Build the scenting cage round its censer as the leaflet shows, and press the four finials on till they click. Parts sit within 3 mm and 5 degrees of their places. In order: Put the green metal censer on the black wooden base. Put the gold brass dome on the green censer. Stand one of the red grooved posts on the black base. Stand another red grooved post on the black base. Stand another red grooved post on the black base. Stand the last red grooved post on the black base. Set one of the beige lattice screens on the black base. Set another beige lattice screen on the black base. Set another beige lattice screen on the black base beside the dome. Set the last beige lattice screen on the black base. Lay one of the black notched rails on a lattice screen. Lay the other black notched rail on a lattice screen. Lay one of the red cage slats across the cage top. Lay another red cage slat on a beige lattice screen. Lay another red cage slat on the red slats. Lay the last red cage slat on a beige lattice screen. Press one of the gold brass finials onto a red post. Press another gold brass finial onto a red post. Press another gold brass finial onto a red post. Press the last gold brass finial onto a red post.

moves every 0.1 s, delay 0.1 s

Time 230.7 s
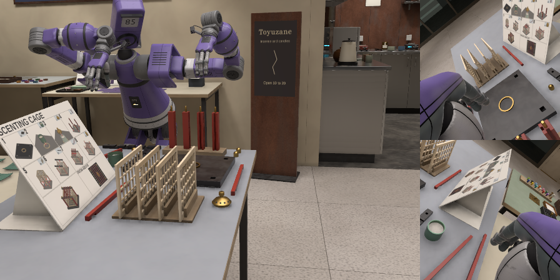C515 R389557678500600500475500403096t515488623i521606624m504606625r487607622e320512712 L492543666500600500525500597096t515512623i521394624m504394625r487393622e526546735

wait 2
Ri501500500r500489501
Ri502500500m501500500r500458494
Rm502500500r502437467
Rm502500500r503451448
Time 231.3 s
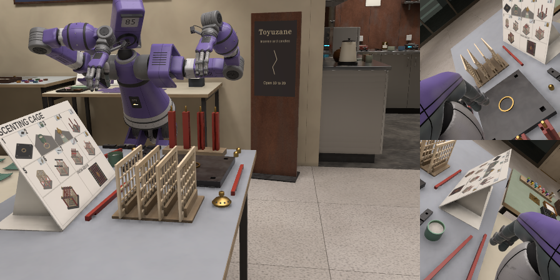C515 R389557678500600500475500403096t515488623i523605624m505606625r489548601e320512712 L492543666500600500525500597096t515512623i521394624m504394625r487393622e526546735

Ri501500500r502480459
Rr501497481
Rr500499493
Ri500498501r500500495
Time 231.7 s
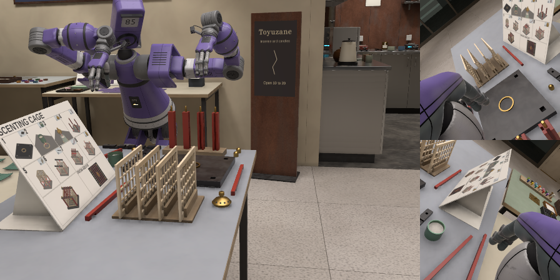C515 R389557678500600500475500403096t515488623i524605624m506606625r490539570e320512712 L492543666500600500525500597096t515512623i521394624m504394625r487393622e526546735

R502504496t500506501i500491501m500494500
R504510489t500511501i500487501m500488500
R508518480500499500500t500508501i500495500m500488500
R512525472t500506500i500497500m500495500
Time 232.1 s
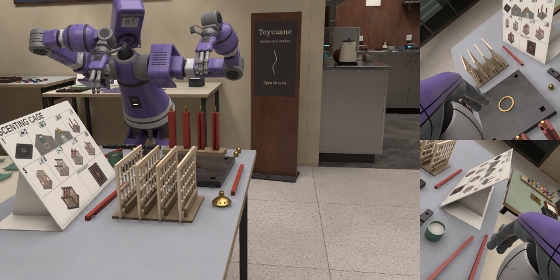C515 R391562673500600500476500403082t515497624i524595626m506594625r490540566e321514710 L492543666500600500525500597096t515512623i521394624m504394625r487393622e526546735

R515531466500499500500i500499500
R516535463500498500500t500512501i500493500m500496500r500501498
R516536462t500502500i500499500m500498500r500501500e519521485
R516535462499498499500t500509500i500497500m500495500r500500499e520519487
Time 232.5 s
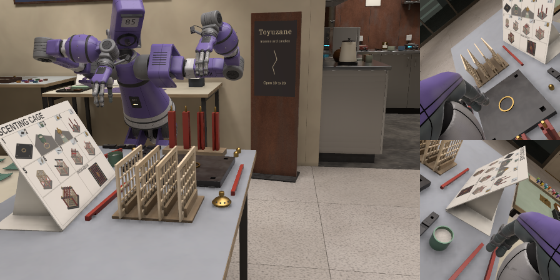C515 R396574660500600501478501403071t515505625i524590626m506592625r490541565e328523703 L492543666500600500525500597096t515512623i521394624m504394625r487393622e526546735

R516534462t500496500i500502500m500501500r500500501
R516535462499498500500t500496500m500501500
R517535461
R517535461
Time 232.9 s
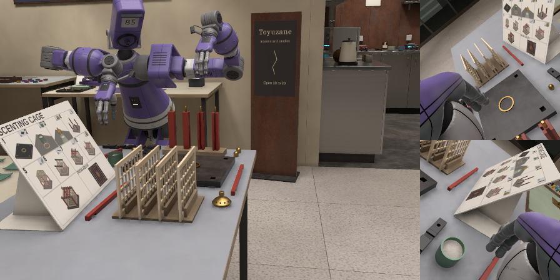C515 R402589644499600501480501402075t515502625i524592626m506592625r490541566e338532698 L492543666500600500525500597096t515512623i521394624m504394625r487393622e526546735

R516533463499499499500
R515533464499498499500
R512527471e523533496
R509521478498499500500e518532498
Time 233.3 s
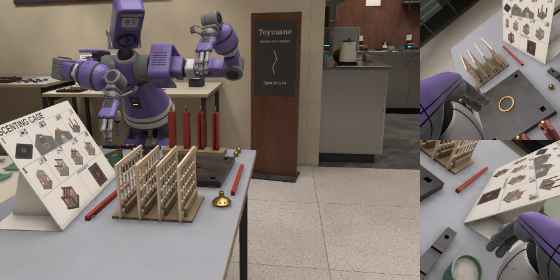C515 R408602630500600501482501402075t515502625i524592626m506592625r490541566e349544695 L492543666500600500525500597096t515512623i521394624m504394625r487393622e526546735

R505511487e510520500
R502505494
R501501499
hold
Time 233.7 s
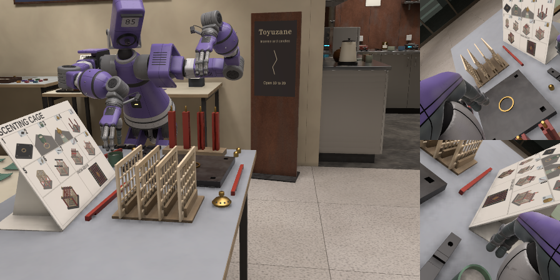C515 R409605626500600500482500402075t515502625i524592626m506592625r490541566e352549695 L492543666500600500525500597096t515512623i521394624m504394625r487393622e526546735

hold
R500504500
R500511500e500514501
R500518500e500520502
R500524500
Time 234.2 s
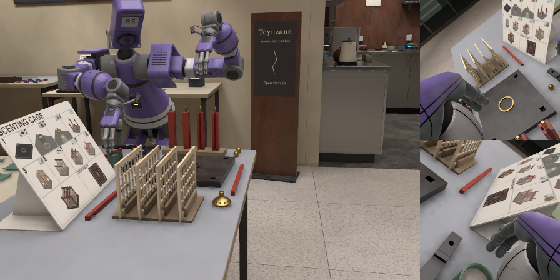C515 R409607626500600500482500402075t515502625i524592626m506592625r490541566e352553695 L492543666500600500525500597096t515512623i521394624m504394625r487393622e526546735

R500523500
R500520501t500499500i500501500
R499513501t500503500i500496500m500495500
R500507500i500496500
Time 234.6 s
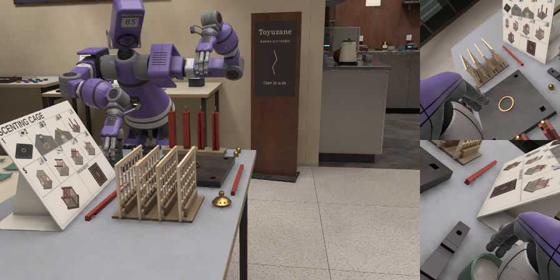C515 R409616626500600500482500402075t515502625i524591626m506591625r490541566e353558696 L492543666500600500525500597096t515512623i521394624m504394625r487393622e526546735

R500503500m500495500
R500501500t500503500i500497500m500495500
Rt500503500i500496500m500495500
Rt500503500m500495500
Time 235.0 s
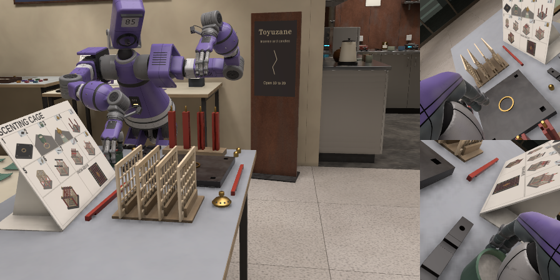C515 R409617626500600500482500402064t515506625i524586626m506584625r490541566e353559696 L492543666500600500525500597096t515512623i521394624m504394625r487393622e526546735

Rt500503500i500496500m500495500
Rt500503500i500496500m500495500
Rt500504500i500496500m501500500
Rt500504500i500496500m500501500
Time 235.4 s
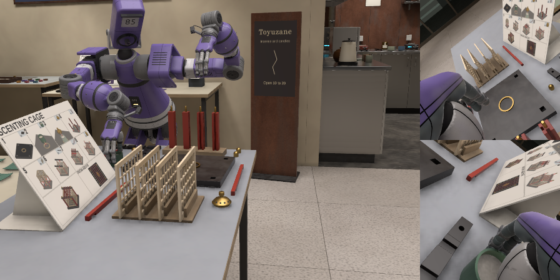C515 R409617626500600500482500402056t515509625i524581626m506580626r490541566e353559696 L492543666500600500525500597096t515512623i521394624m504394625r487393622e526546735

Rt500504500i500495500
Rt500504500i500495500
Rt500504500i500500499
R500494500i500498499m500497499r500500499
R500484500t500510499i499494499m500494499r500500497
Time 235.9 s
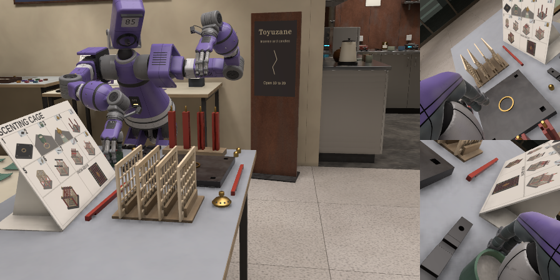C515 R409617626500600500482500402053t515513625i524579625m506581626r490541566e353559696 L492543666500600500525500597096t515512623i521394624m504394625r487393622e526546735

R500471500t501516497i499490499m500491498
R500459500t501517497r500500497
R501451500t501518497i499490499m500491498r500500497
R500448500
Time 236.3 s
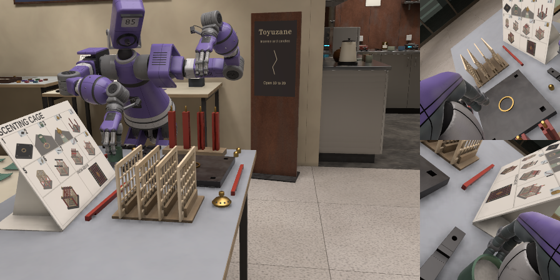C515 R409604626500600499482499402049t515515624i524578625m506579625r490541563e351552695 L492543666500600500525500597096t515512623i521394624m504394625r487393622e526546735

R500448500r500500497
R500449500m500491498e502470500
R501448500r500501497e503462502
R500448500e504463503
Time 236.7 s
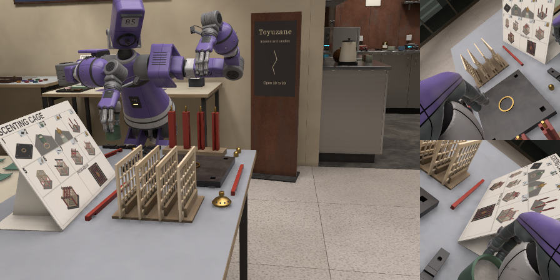C515 R409584626500600500482500402049t515514624i524577625m506579625r490541559e352539695 L492543666500600500525500597096t515512623i521394624m504394625r487393622e526546735

R500449500e505462506
R500450500r500501498e507464507
R500457500e508472506
R500469501e507483504
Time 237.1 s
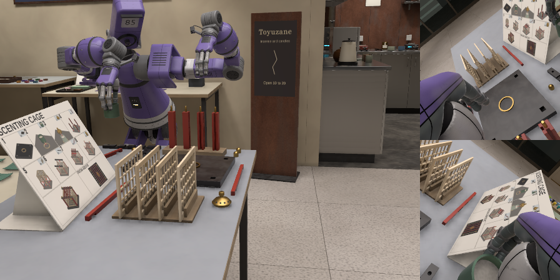C515 R409561626500600500482500402049t515514624i524577625m506579625r490542556e354526697 L492543666500600500525500597096t515512623i521394624m504394625r487393622e526546735

R500481500
hold
R500497500
hold
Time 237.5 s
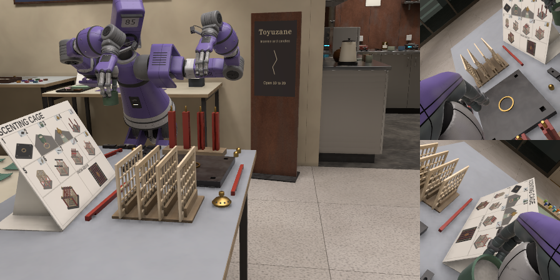C515 R409557626500600500482500402049t515514624i524577625m506579625r490542556e356523698 L492543666500600500525500597096t515512623i521394624m504394625r487393622e526546735

hold
R500500500 L500501500
R500501500e500498500 Le501497504
Re499495500 Le501493507
Re498492500 Le501490510
Re498491500 Le502489511
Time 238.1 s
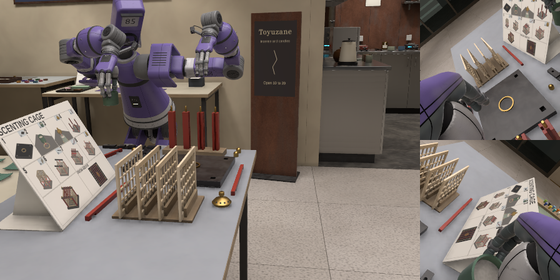C515 R409557626500600500482500402049t515514624i524577625m506579625r490542556e355522698 L492543666500600500525500597096t515512623i521394624m504394625r487393622e527544737

Re499491500 Le501489511
R500500500e499492501 Le501489510
Re499492501 L500499500e501489509
Re499493501 Le501492507
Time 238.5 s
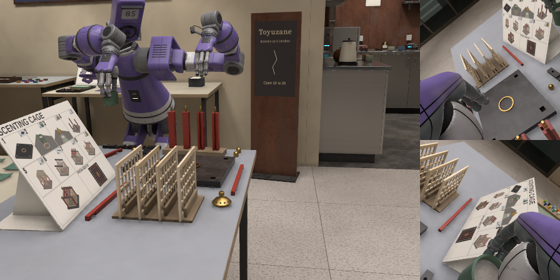C515 R409557626500600500482500402049t515514624i524577625m506579625r490542556e355518698 L492544666500600500525500597096t515512623i521394624m504394625r487393622e527539741

R500498500
hold
hold
hold
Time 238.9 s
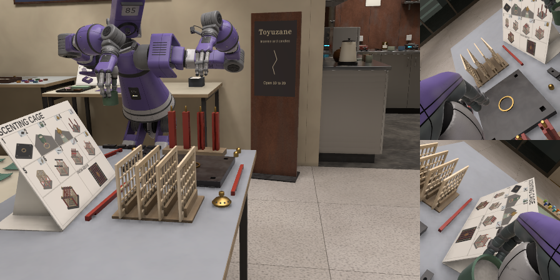C515 R409557626500600500482500402049t515514624i524577625m506579625r490542556e355517698 L492544666500600500525500597096t515512623i521394624m504394625r487393622e527538742

hold
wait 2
B499502498
B498504497
B497506495
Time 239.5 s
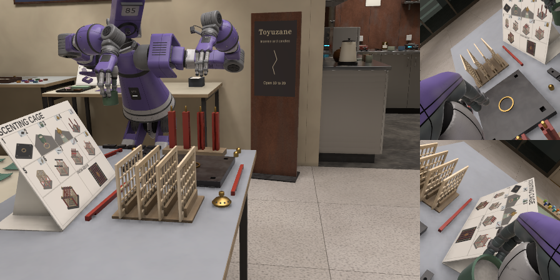C515 R409557626500600500482500402049t515514624i524577625m506579625r490542556e355517699 L492543665500600500525500597096t515512623i521394624m504394625r487393622e528538742

B496507494
B495508492
B494510491
B494512489
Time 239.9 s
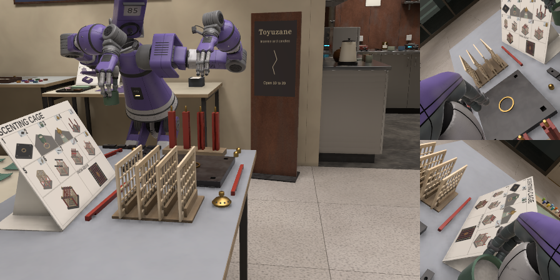C515 R410557628500600500479500402049t515514624i524577625m506579625r490542556e357517701 L493543665500600500527500596096t515512623i521394624m504394625r487393622e531538740

B493514488
B492515487
B491516485
B490518483
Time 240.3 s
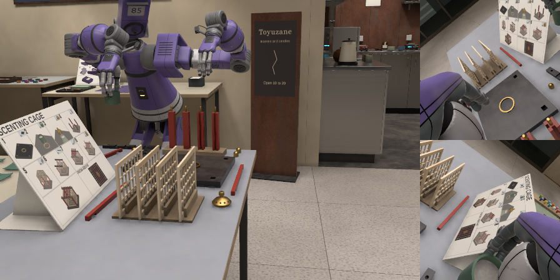C515 R410557629500600500476500403049t515514624i524577625m506579625r490542556e361517704 L495544663500600500531500595096t515512623i521394624m504394625r487393622e536538737

B489520482
B488522481
B488523480
B487525478
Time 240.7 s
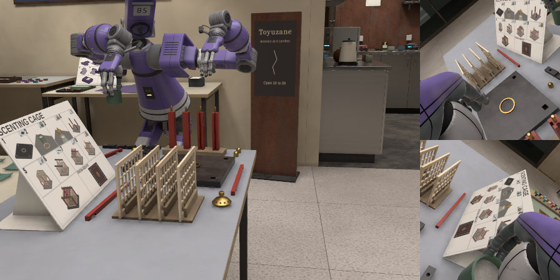C515 R412557632500600500471500404049t515514624i524577625m506579625r490542556e366517709 L499543661500600500536500593096t515512623i521394624m504394625r487393622e543538733

B486525478
B485527476
B485529475
B485530473
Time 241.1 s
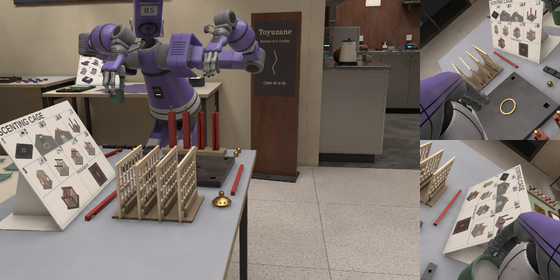C515 R414557635500600500464500407049t515514624i524577625m506579625r490542556e373517715 L502543658500600500542500591096t515512623i521394624m504394625r487393622e551538727

B484531472
B483532471
B482533471
B482534470
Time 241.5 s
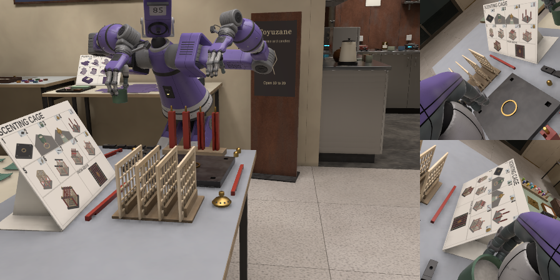C515 R417557638500600500456500410049t515514624i524577625m506579625r490542556e382517721 L507543654500600500550500587096t515512623i521394624m504394625r487393622e561538718

B481536468
B481537467
B480537467
B480539466
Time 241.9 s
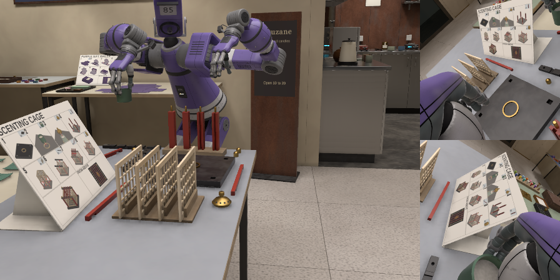C515 R420557642500600500448500415049t515514624i524577625m506579625r490542556e393517728 L511544648500600500558500581096t515512623i521394624m504394625r487393622e571538708

B480539466
B479540465
B479540465
B478542463
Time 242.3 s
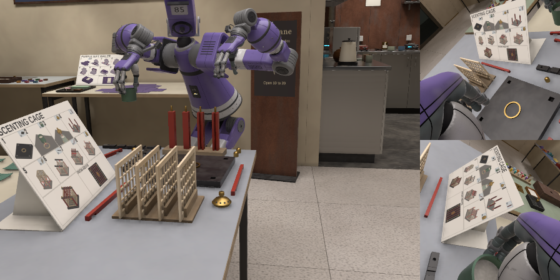C515 R423557645500600500440500420049t515514624i524577625m506579625r490542556e406517733 L515543643500600500565500576096t515512623i521394624m504394625r487393622e581538696

B478542463
B478543462
B478542463
B478543462
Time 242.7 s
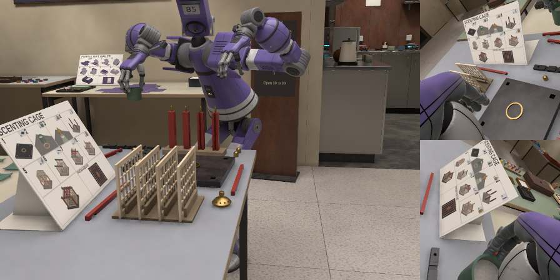C515 R428557648500600500431500427049t515514624i524577625m506579625r490542556e420517738 L519544636500600500574500568096t515512623i521394624m504394625r487393622e590538682

B477544461
B477545460
B477546460
B478545461
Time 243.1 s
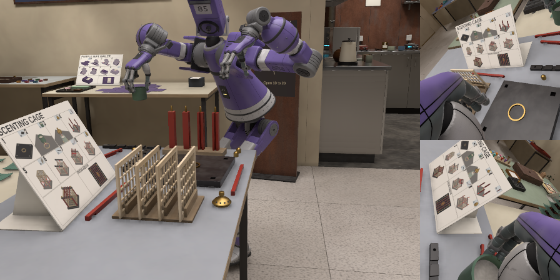C515 R433557651500600500425500434049t515514624i524577625m506579625r490542556e435517741 L522544629500600500580500560096t515512623i521394624m504394625r487393622e597538667

B477545460
B477545460
B477544461
B477544461
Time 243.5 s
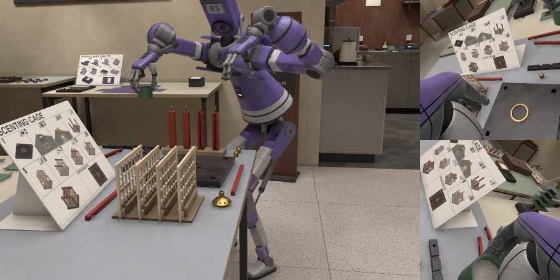C515 R438557653500600500417500444049t515514624i524577625m506579625r490542556e451517742 L524543622500600500586500551096t515512623i521394624m504394625r487393622e603538650

B477544461
B477544461
B477545461
B478544462
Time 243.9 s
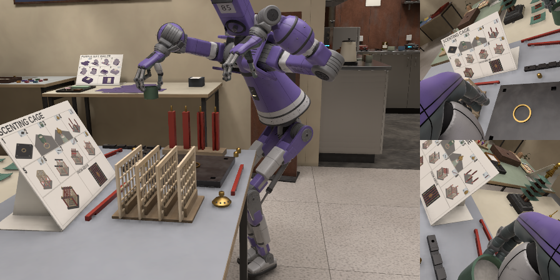C515 R443557655500600500412500453049t515514624i524577625m506579625r490542556e466517742 L525543614500600500591500541096t515512623i521394624m504394625r487393622e607538634

B478543462
B478542463
B478542462
B478542463
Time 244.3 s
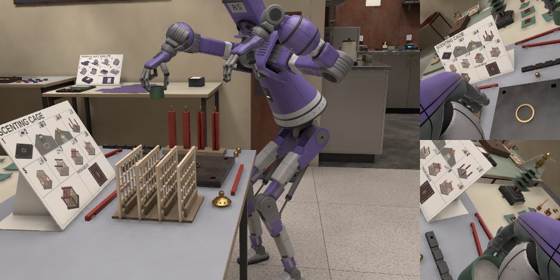C515 R448557656500600500407500463049t515514624i524577625m506579625r490542556e480517740 L526543607500600500595500531096t515512623i521394624m504394625r487393622e610538617

B479541464
B480539466
B480539466
B480538466
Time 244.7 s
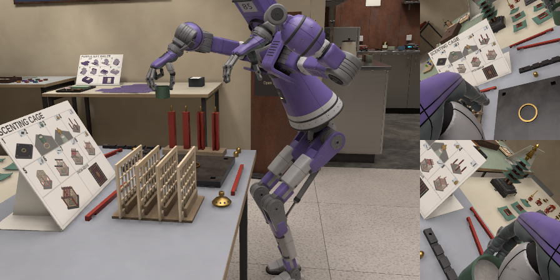C515 R453557656500600500404500472049t515514624i524577625m506579625r490542556e494517737 L526543599500600500598500521096t515512623i521394624m504394625r487393622e610538601

B480537467
B481536468
B481536468
B482534470
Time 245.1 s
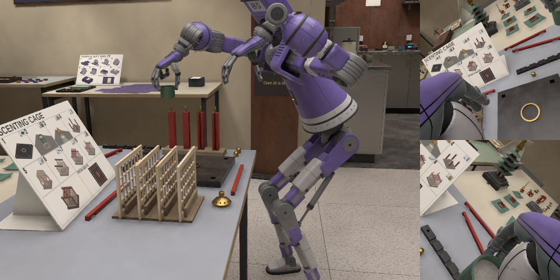C515 R459557656500600500402500482049t515514624i524577625m506579625r490542556e506517733 L525543592500600500599500511096t515512623i521394624m504394625r487393622e609538587

B483533471
B484531473
B484530473
B484529474
